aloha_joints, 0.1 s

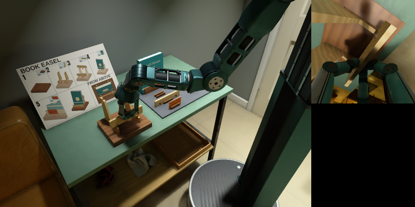R joints -8 21 82 -30 -72 -118, 579 33 902, 16 11 -98, -66 75 -2, 3, tips 0 -16 152, 6 3 149, -5 3 152. Torso joints 772. Base. Camera 376 700 1526, 8 -77 -63, -100 -8 -3
[-0.145, 0.374, 1.423, -0.522, -1.261, -2.055, 0.02, 0.000, -0.016, 0.152, 0.006, 0.003, 0.149, -0.005, 0.003, 0.152, 0.772, 0.000, 0.000, 0.000]

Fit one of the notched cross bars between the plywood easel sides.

[-0.145, 0.372, 1.406, -0.523, -1.243, -2.049, 0.08, 0.001, 0.008, 0.138, -0.014, -0.009, 0.133, 0.013, -0.014, 0.136, 0.772, 0.000, 0.000, 0.000]
